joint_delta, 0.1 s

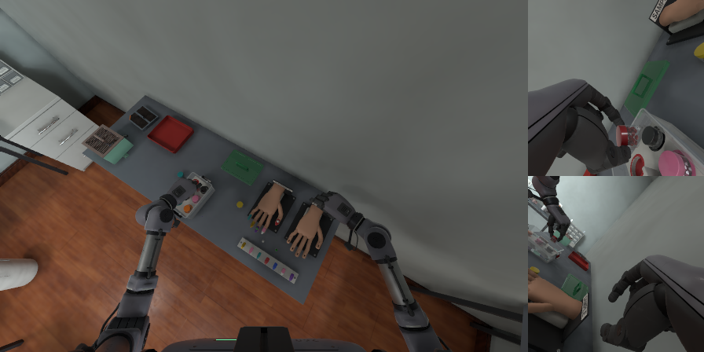R joints -25 29 122 82 -37 -66, 381 -205 187, 45 38 -81, 50 65 58, 18, tips 15 24 124, 22 69 125, 5 44 74, -11 40 66, -27 37 60. L joints -12 22 105 53 -40 -64, 467 307 117, 48 4 -88, -61 74 -30, 14, tips 15 -26 124, 22 -65 126, 5 -45 63, -12 -43 56, -28 -40 50. Torso joints 560. Base. Head 0 69. Camera 216 0 898, 36 0 -93, 0 -100 0

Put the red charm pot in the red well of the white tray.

R500499500499499500499t500500500i500500500m500500500r500500500l500500500 L520516472560505364486t503486497i499514496m500501501r500500500l500500500 B500500500 E500500
